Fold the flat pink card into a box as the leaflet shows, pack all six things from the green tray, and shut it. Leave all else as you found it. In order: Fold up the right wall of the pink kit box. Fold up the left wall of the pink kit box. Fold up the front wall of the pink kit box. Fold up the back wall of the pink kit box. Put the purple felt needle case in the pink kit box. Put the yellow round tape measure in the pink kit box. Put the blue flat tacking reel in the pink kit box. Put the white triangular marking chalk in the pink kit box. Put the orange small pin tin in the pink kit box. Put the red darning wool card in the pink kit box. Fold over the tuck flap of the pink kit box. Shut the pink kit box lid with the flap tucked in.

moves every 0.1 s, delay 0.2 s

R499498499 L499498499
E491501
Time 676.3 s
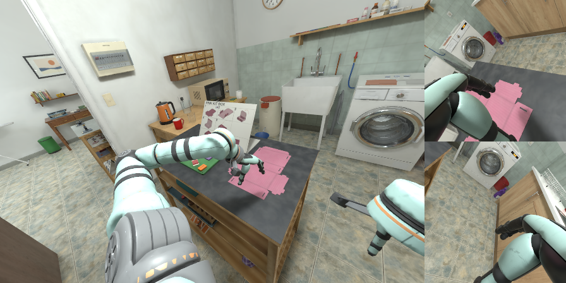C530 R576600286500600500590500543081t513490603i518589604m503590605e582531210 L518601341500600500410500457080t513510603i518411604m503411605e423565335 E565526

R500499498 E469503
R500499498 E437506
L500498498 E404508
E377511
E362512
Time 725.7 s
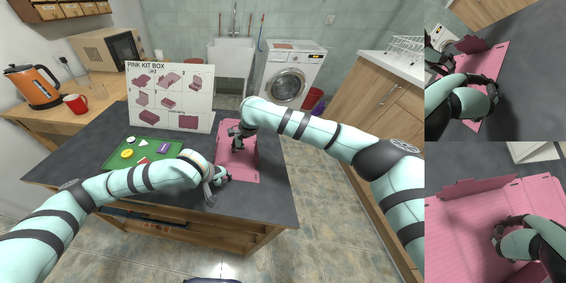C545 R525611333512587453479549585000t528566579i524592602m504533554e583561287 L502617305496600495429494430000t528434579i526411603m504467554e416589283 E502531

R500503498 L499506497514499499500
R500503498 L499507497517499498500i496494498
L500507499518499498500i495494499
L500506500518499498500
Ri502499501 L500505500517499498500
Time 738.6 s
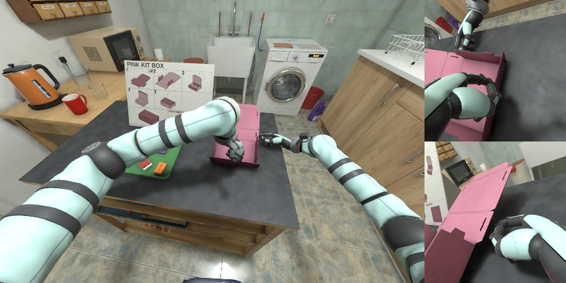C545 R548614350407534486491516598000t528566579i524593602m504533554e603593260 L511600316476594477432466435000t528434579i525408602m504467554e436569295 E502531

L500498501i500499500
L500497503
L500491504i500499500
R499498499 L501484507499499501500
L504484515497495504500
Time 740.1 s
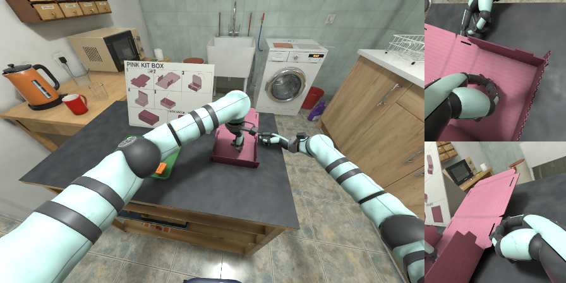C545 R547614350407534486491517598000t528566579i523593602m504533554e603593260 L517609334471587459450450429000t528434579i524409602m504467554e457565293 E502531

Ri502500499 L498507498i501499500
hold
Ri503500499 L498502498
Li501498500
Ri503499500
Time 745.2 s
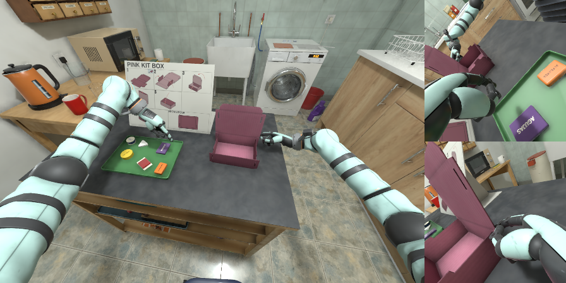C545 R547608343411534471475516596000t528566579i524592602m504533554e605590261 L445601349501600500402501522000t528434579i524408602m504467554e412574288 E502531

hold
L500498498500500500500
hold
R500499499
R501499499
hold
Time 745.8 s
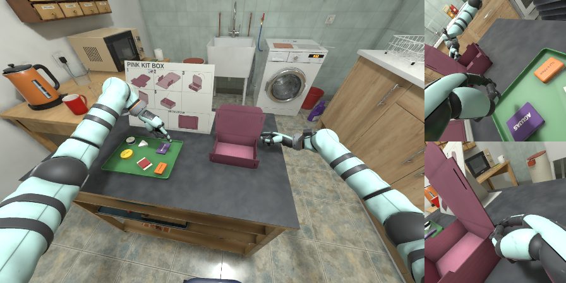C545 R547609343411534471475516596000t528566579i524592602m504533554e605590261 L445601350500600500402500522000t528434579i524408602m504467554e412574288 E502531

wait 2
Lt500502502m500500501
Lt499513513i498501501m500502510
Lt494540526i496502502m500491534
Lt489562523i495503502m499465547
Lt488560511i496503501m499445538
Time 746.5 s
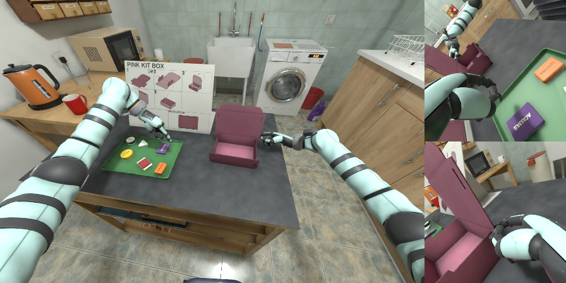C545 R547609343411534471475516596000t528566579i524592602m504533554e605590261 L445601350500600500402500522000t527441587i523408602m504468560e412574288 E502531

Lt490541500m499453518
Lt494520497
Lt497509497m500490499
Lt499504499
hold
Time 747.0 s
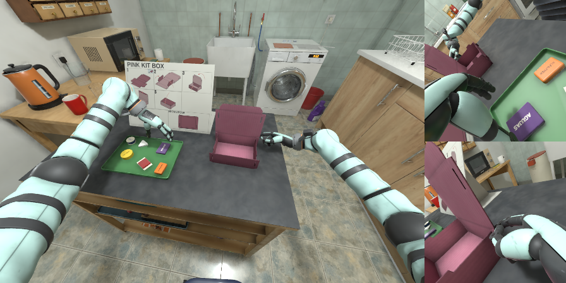C545 R547609343411534471475516596000t528566579i524592602m504533554e605590261 L445601350500600500402500522080t513508604i518411604m503413606e412574288 E502531

hold
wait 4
L500503498t500494501i500504501m500502500
L499508498t500488501i500512501m500508500
L499511498t500486501i500514501m500513500
L499513498t500494500i500507500m500512500
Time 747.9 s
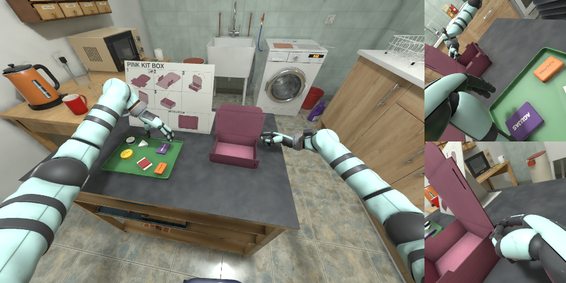C545 R547609343411534471475516596000t528566579i524592602m504533554e605590261 L445603350500600500402500522080t513507604i518414604m503412605e412574288 E502531

L499514498t500495500i500505500m500505500
L499514498
L500512498t500493500i500506500m500501500
L500509498t500499500i500501500m500503500
L500508498i500499500
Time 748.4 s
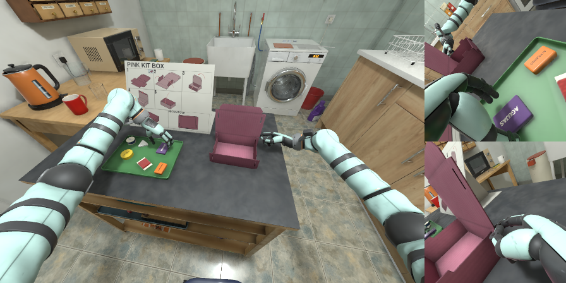C545 R547609343411534471475516596000t528566579i524592602m504533554e605590261 L445612349500600500402500522056t513495604i518427605m503424605e413579286 E502531

L500507498
L500505498
L500503499
L500501499
hold
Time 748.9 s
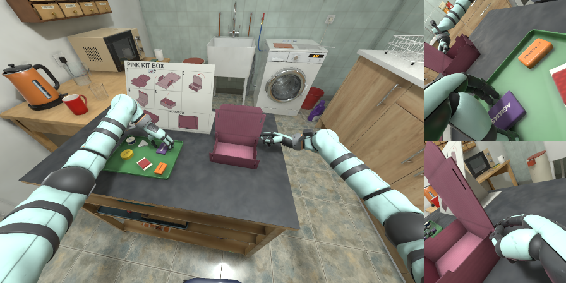C545 R547609343411534471475516596000t528566579i524592602m504533554e605590261 L445616349500600500402500522055t513495604i518427605m504426605e414581286 E502531

L499499498
hold
Lt500497500i500504500m500503500
Lt500492500i500509500m500508500
Lt500497500i500502500m500501500
Lt500491500i499505500m500503500
Lt501484498i499509499m500504499
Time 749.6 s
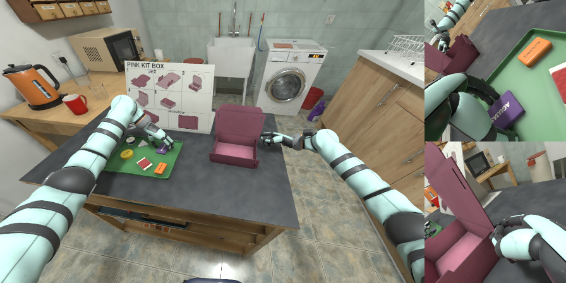C545 R547609344411534471475516596000t528566579i524592602m504533554e605590261 L445616349500600500402500522047t513491604i518432605m503431605e413581286 E502531

Lt501482498i500511499m500506500
L500496499t501484497i500511498m500507499
L501481498500497500500i500512498
L503464498500494500500t501485497i499513498m500506499
L512457497500493500500
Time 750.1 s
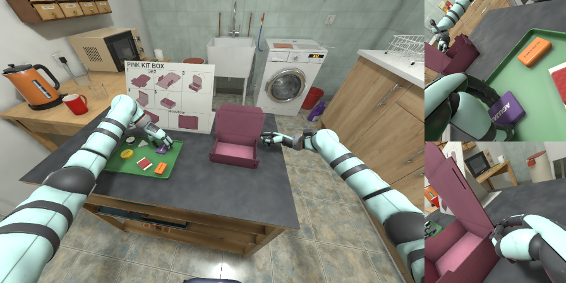C545 R547609344411534471475516595000t528566579i524592602m504533554e605590261 L445616349500600500402500522037t513485604i518435605m503434605e413580286 E502531

L521458496500491500500i500512498e501491505
L522471496500487499500e502499502
L519486497500484499500
L520492496500483499500
L525495495500482499500
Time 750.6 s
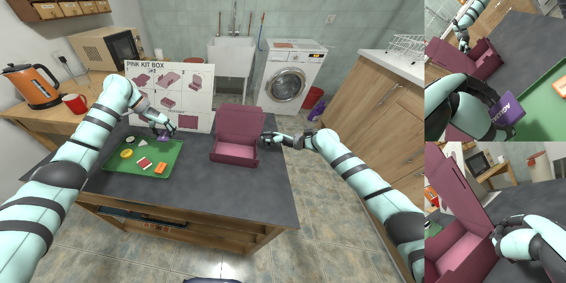C545 R547608343411534471475516596000t528566579i524592602m504533554e605590261 L452596348500600500400500505037t513485604i518436605m503435605e410576286 E502531

L531497495500482500500
L535497495500482500500
L537497495500482499500
L537497495500482499500e516508503
L536497494501482499500
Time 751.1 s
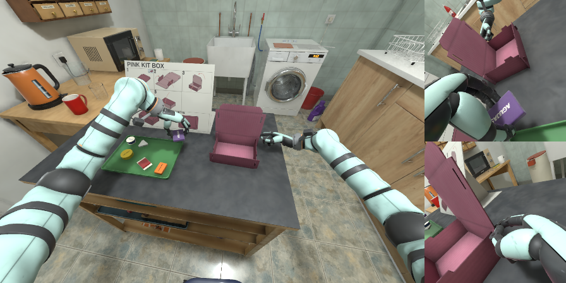C545 R547609343411534471475516595000t528566579i524592602m504533554e605590261 L470595346499600500406499467037t513485604i518436605m503435605e413581285 E502531

L536497494501482500500
L536497495500482500500
L536498495500482499500
L536498495501482499500
L536497494501482500500
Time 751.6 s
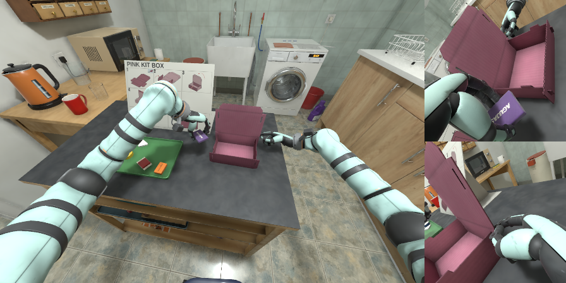C545 R547608343411534471475516596000t528566579i524592602m504533554e605590261 L488594344499600500421499439037t513485604i518436605m503435605e420582288 E502531

L535497494500482500500e532497506
L535497495500482499500
L536497495500482499500
L535498494501482500500
L531499495501482500500
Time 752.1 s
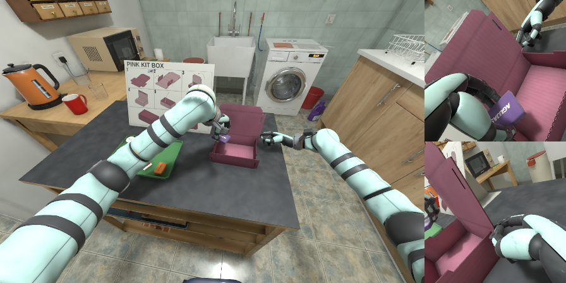C545 R547608343411534471475516595000t528566579i524592602m504533554e604590261 L509593342500600500446500416037t513485604i518436605m503435605e436580291 E502531

L526502495500483500500
L523512496500487500500
L521524497501492500500
L513536499
L504542500
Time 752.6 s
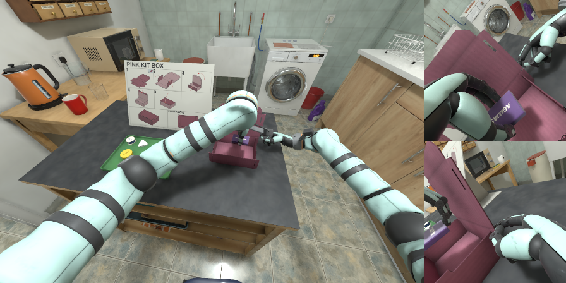C545 R547608343411534471475516596000t528566579i524592602m504533554e604590261 L527597340500600500477500403037t513485604i518436605m503435605e456577290 E502531

L499535500
L498523500500500499500
L498511499
hold
L499499499
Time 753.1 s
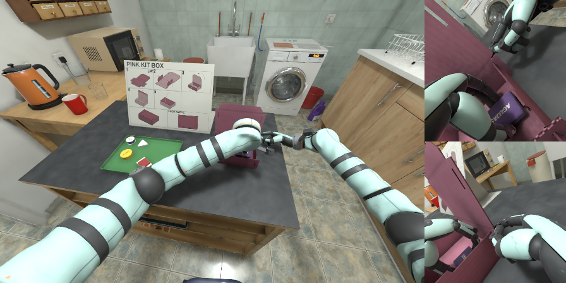C545 R547608343411534471475516596000t528566579i524592602m504533554e604590261 L529615340500600500479500402037t513485604i518436605m503435605e457584287 E502531

hold
Lt501488498i499509499m500504499
Lt500496500i500503500m500501500
L499499499t500501500i500499500m500499500
Lt500501500i500499500m500499500
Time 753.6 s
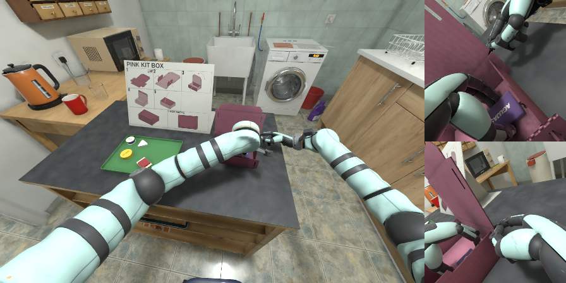C545 R547608343411534471475516596000t528566579i524592602m504533554e604590261 L529616340500600500478500402038t513486605i518435605m503435605e456584287 E502531

L499497498t500501500i500498500m500498500
L499496498t500502500i500498500m500497500
L499492499t500506500i500495500m500494500
L499477499t500510500i500491500m500491500
L498462499t500508500m500494500
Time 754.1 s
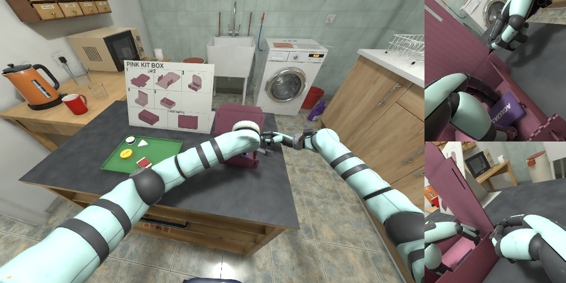C545 R547608343411534471475516596000t528566579i524592602m504533554e604590261 L529615340500600500479500402045t513489605i518432605m503431605e457584287 E502531

L493452499e500479509
L486451498e491474512
L469465499e473481512
L453482499e460497507
L446493499e455507501
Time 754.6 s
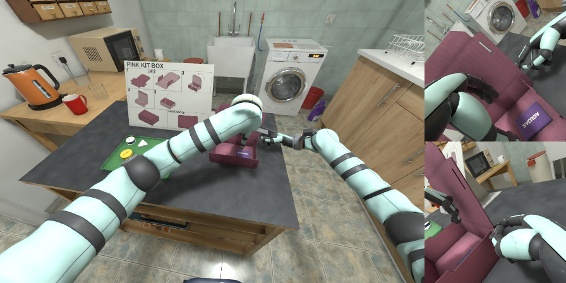C545 R547609344411534471475516596000t528566579i524592602m504533554e604590261 L522593340500600500478501402060t513497605i518424605m503425605e450574292 E502531

L444499499
L444501499
L444501498
L444500499
L443500499
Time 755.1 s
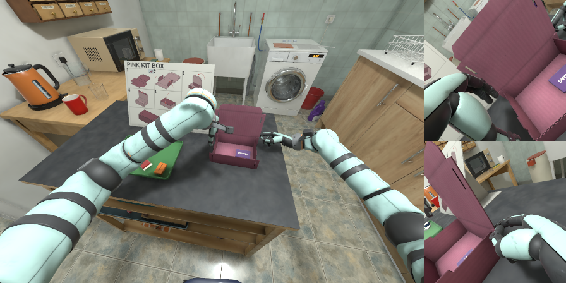C545 R547609343411534471475516595000t528566579i524592602m504533554e604590261 L493592340501600501478501402060t513497605i518424605m503425605e425579290 E502531

L443501499
L444501499
L444501498e464504478
L444500498e466504476
L445500499e468501476
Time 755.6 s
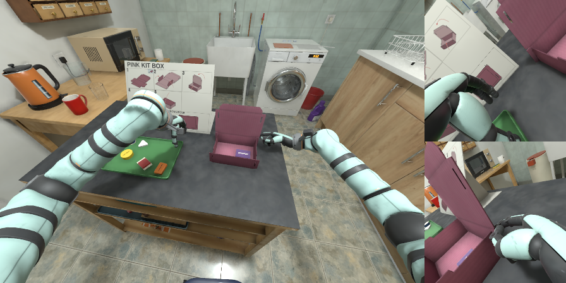C545 R547609344411534471475516596000t528566579i524592602m504533554e605590261 L465593340501600500478501402060t513497605i518424605m503425605e405581282 E502531

L445500499e471499475
L445500499e474499475
L446500499e477499475
L446501499e480499476
L447503498e483500478
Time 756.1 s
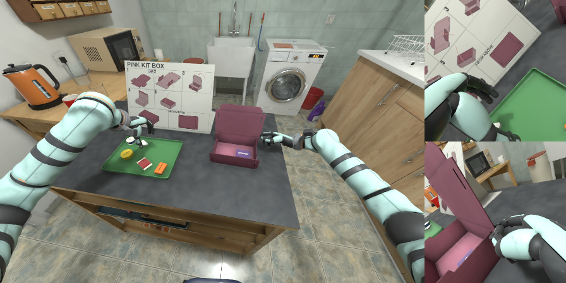C545 R547609344411534471475516596000t528566579i524592602m504533554e605590261 L432594340501600500478500402060t513497605i518424605m503425605e384581264 E502531

L454513498e489506480
L464520499e495511484
L480513499
L495504499
hold
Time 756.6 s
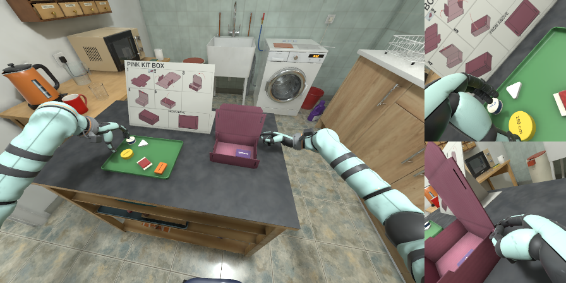C545 R547608343411535471475516596000t528566579i524592602m504533554e605590261 L410600340501600500478500402060t513497605i518424605m503425605e379583254 E502531

L501498499
hold
hold
L501510499
L502521500
L502525500
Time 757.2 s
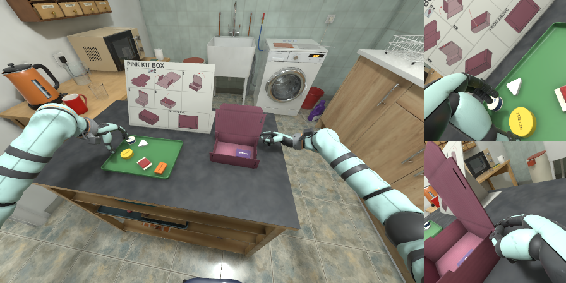C545 R547608343411534471475516596000t528566579i524592602m504533554e605590261 L410601340500600500478500402060t513497605i518424605m503425605e379584253 E502531

L501525500
L501520499
L501513499
L500506499
hold
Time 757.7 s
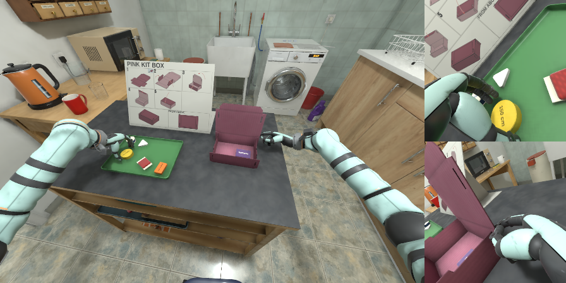C545 R547608343411534471475516596000t528566579i524592602m504533554e605590261 L410614340500600500478500402060t513497605i518424605m503425605e381591251 E502531

hold
Lt500498500i500503500m500503500
Lt500492500i500508500m500508500
Lt500489500i500512500m500512500
Lt500489500i500510500m500510500
Lt500497500i500505500m500505500
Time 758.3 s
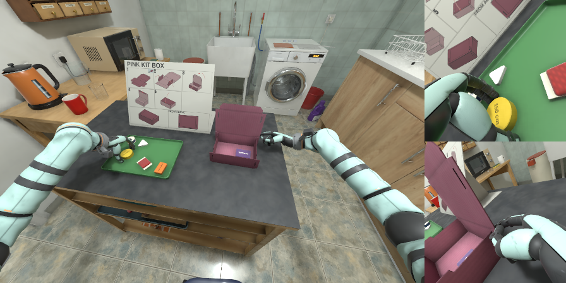C545 R547608343411534471475516596000t528566579i524592602m504533554e605590261 L410616340500600500478500402050t513493605i518430605m503429605e381591251 E502531

Li500501500m501500500
Lt500492499i500505499m500502500
Lt501485497i499509498m500503499
L501495499t501484497i499510498m500505499
L501480499t501483497i499512498m500507499
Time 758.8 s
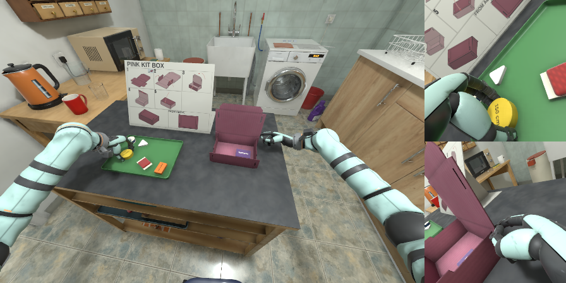C545 R547608343411534471475516596000t528566579i524592602m504533554e605590261 L410616340500600500478500402040t513488605i518436605m504435605e381591251 E502531

L504463499
L515456499e500481517
L528457500e505483523
L540470501e511488526
L550485501e518496527
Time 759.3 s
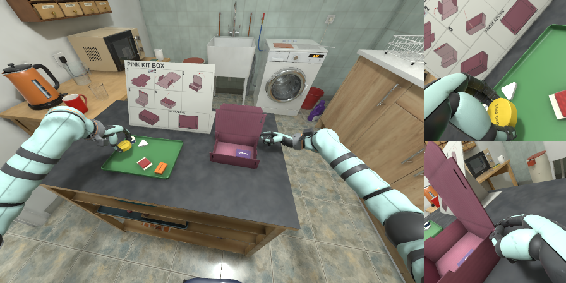C545 R547608344411534471475516596000t528566579i524592602m504533554e605590261 L417598341500600500479500402038t513487604i518436605m503436605e380583258 E502531

L554492500e522500528
L555496500e526502528
L555497501e530503528
L555496500e533502527
L555497500
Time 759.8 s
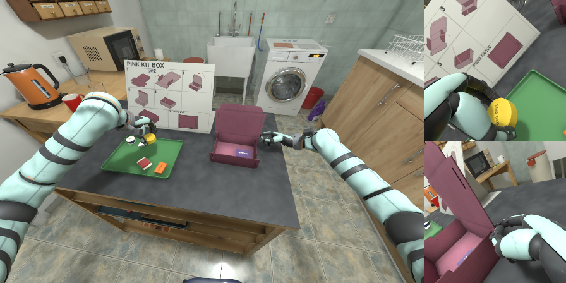C545 R547608343411534471475516596000t528566579i524592602m504533554e605590261 L446594342500600500479500402038t513487604i518436605m503436605e392582272 E502531

L554497500
L554497500
L554497501
L554497500
L554497500
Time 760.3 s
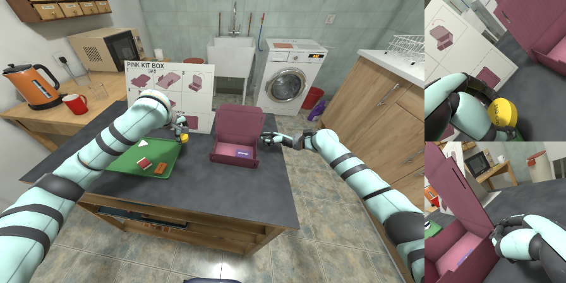C545 R547609343411534471475516595000t528566579i524592602m504533554e605590261 L477594342500600500479499402038t513487604i518436605m503436605e413580286 E502531

L554497500
L553499500
L548510501
L540523501
L522536501
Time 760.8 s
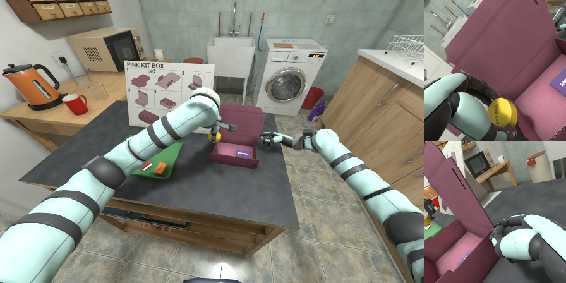C545 R547609343411534471475516596000t528566579i524592602m504533554e604590261 L504594343500600499479499402038t513487604i518436605m503436605e433577292 E502531

L506543501
L499537501
L498526500
L499513499
hold
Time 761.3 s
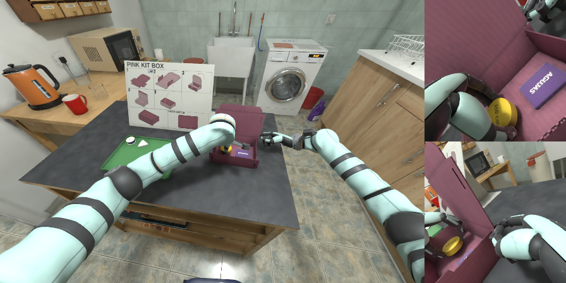C545 R547609343411534471475516596000t528566579i524592602m504533554e604590261 L513615344500600500478500402038t513487604i518436605m503436605e442586288 E502531

hold
hold
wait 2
L498498499
hold
hold
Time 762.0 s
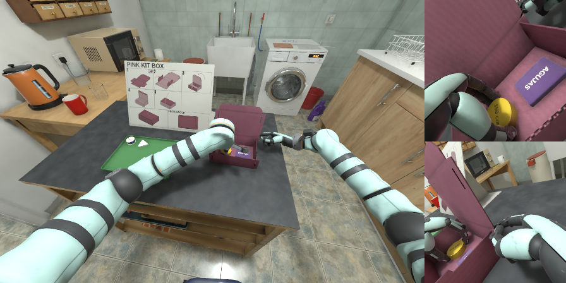C545 R547609343411534471475516596000t528566579i524592602m504533554e604590261 L513616344500600500478500402038t513487604i518436605m503436605e441586288 E502531

hold
Lt500491499i500506499m500504499
L499499499t501500500i500501500m500501500
Lt500501500i500499500m500499500
L499497499t500501500i500498500m500498500
L499496499t500501500i500497500m500497500
L499492499t500502500i500497500m500497500
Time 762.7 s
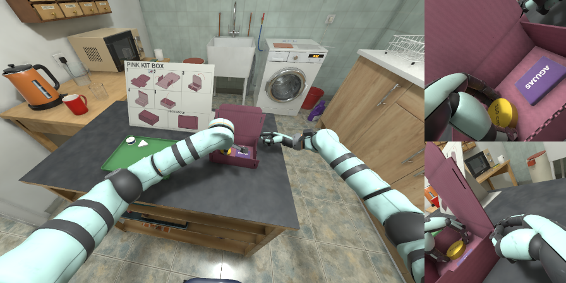C545 R547609343411534471475516596000t528566579i524592602m504533554e604590261 L512616344500600500478500402042t513490605i518435605m503435605e441586288 E502531

L499477499t500505500i500494500m500493500
L498462499t500504500
L494453499i500496500
L486451500
L470465502m501500500
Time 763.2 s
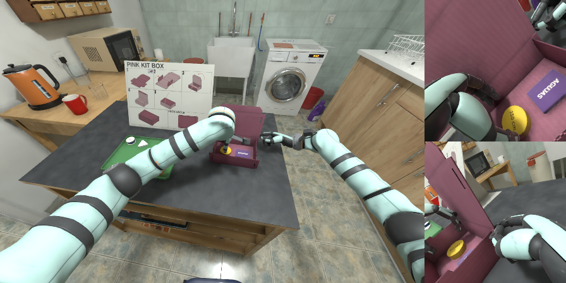C545 R547609343411534471475516596000t528566579i524592602m504533554e604590261 L511602344500600500478500402053t513494605i518428605m503427605e441580291 E502531

L454482504
L446493504
L444499504
L444501505
L444501505
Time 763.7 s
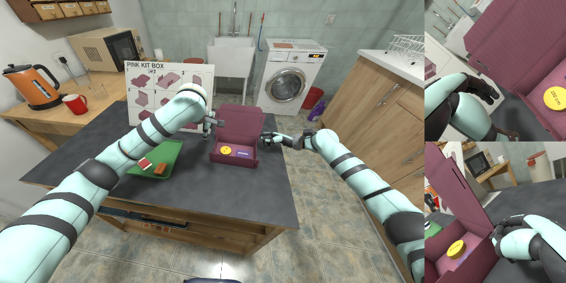C545 R547609343411534471475516595000t528566579i524592602m504533554e604590261 L491592346501600500478501402054t513494605i518428605m504427605e428578291 E502531

L444500505
L445500505
L446501504
L445500504
L445500504
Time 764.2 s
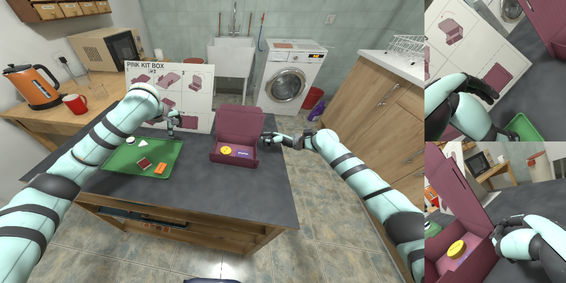C545 R547609343411534471475516596000t528566579i524592602m504533554e605590261 L457593350501600500478500402054t513494605i518428605m504427605e403580281 E502531

L445500505
L446500505e482500485
L446500505e485500486
L446501504e486498488
L448503504
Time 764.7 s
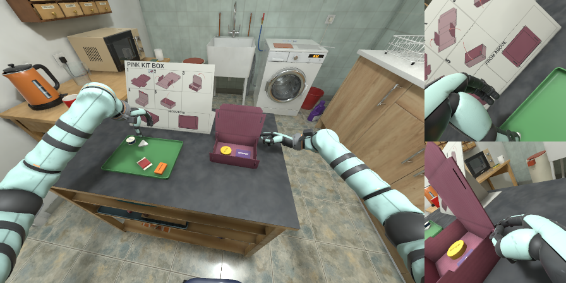C545 R547609344411534471475516596000t528566579i524592602m504533554e605590261 L427594354501600500478500402054t513494605i518428605m504427605e389579271 E502531

L455512504
L465519503
L480514500
hold
hold
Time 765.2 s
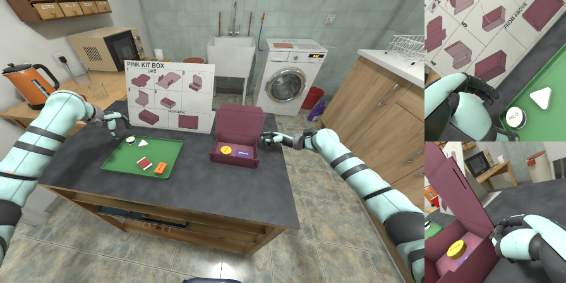C545 R547608343411535471475516596000t528566579i524592602m504533554e605590261 L406600356501600500478500402054t513494605i518428605m504427605e385580265 E502531

L501498499
L501500500499500501500
L503511504495500502500
L505522508491499502500
L504523506493499502500
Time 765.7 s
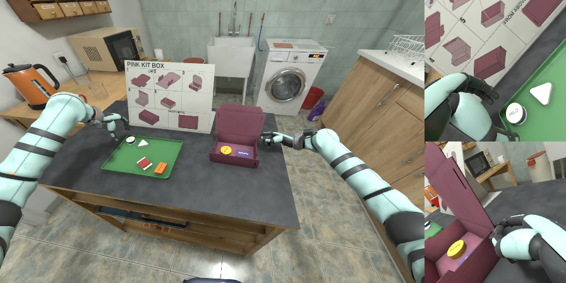C545 R547608344411534471475516596000t528566579i524592602m504533554e605590261 L406602356499600498478498402054t513494605i518428605m504427605e385580266 E502531

L502518502
L501509499500500500500
L500502498
L499499494
L499498489
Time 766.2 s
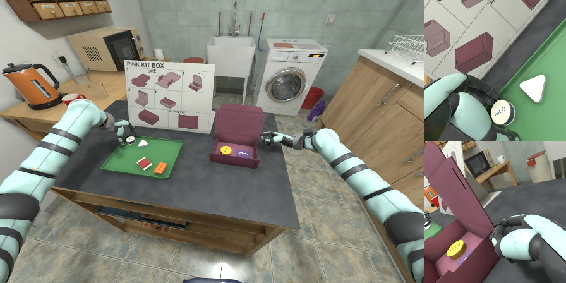C545 R547608343411534471475516596000t528566579i524592602m504533554e605590261 L407612358498599490479490403054t513494605i518428605m504427605e390582270 E502531

L498498487
L498498489
L499497494
L500494499501500500500
L500490502505500499500
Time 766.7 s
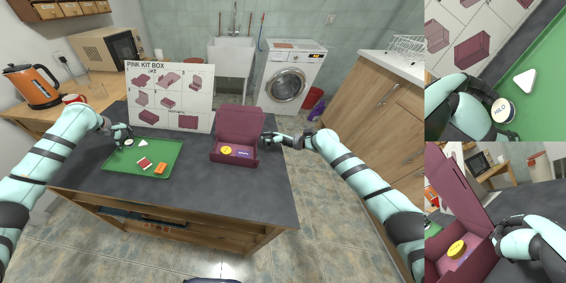C545 R547608343411534471475516596000t528566579i524592602m504533554e605590261 L406611354498599490479490403054t513494605i518428605m504427605e386582266 E502531

L499488502509500498500
L499492501508500498500
hold
L500498499
hold
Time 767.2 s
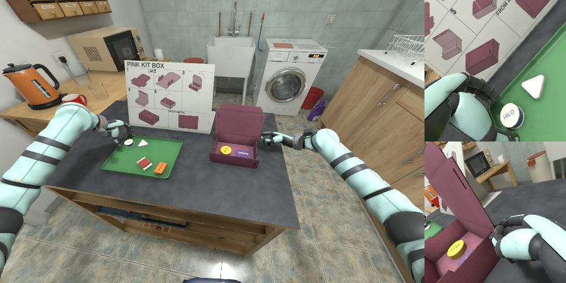C545 R547608343411534471475516596000t528566579i524592602m504533554e605590261 L406608355500600500479500402054t513494605i518428605m504427605e385583263 E502531

hold
hold
L501499499
L502499499
hold
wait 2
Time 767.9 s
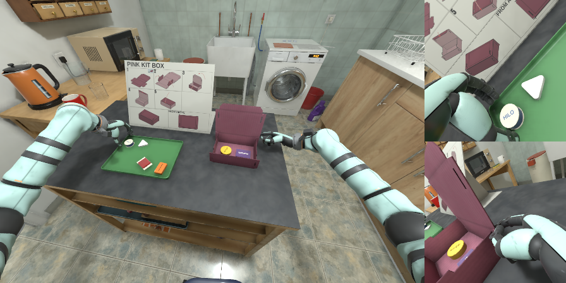C545 R547608343411534471475516596000t528566579i524592602m504533554e605590261 L406608355500600500479500402054t513494605i518428605m504427605e385583263 E502531

L502507501t500498500i500501500m500501500
L503516503t500492500i500505500m500503500
L502516502t500497500i500502500m500501500
L500512499t500492500i500506500m500504500
L500505498t500502500i500499500m499500500
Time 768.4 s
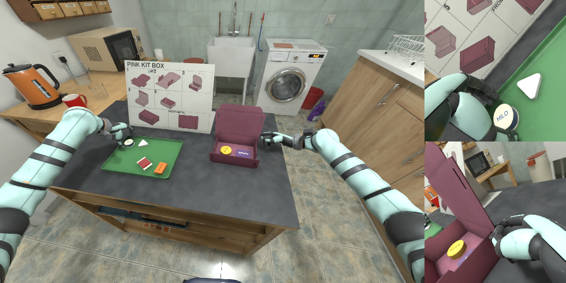C545 R547608343411534471475516596000t528566579i524592602m504533554e605590261 L407614356500600500479500402047t513490605i518431605m504429606e386586263 E502531

L500500499
Lm500499500
hold
Lt500497500i500503500m500503500
Lt500491500i500509500m500509500
Lt500488500i500512500m500512500
